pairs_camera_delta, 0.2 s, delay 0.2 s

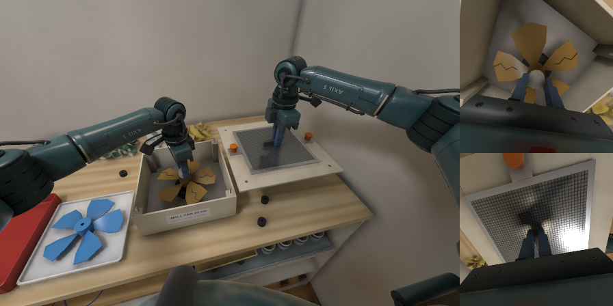R 148 -39 579, 0 76 65, 24 63 -74, 9. L -150 55 592, -1 76 65, -50 -56 65, 33. Base. Camera 533, 0 -76 -65

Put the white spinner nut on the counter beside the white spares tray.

R: position x=+0 y=-1 z=-1 rotation rx=+0.1 ry=-0.1 rz=+0.1 grip=-9 | L: position x=+0 y=-11 z=-10 rotation rx=+0.0 ry=+0.1 rz=+0.1 grip=-32 | base forward=+0 left=+0 turn_left=+0.0
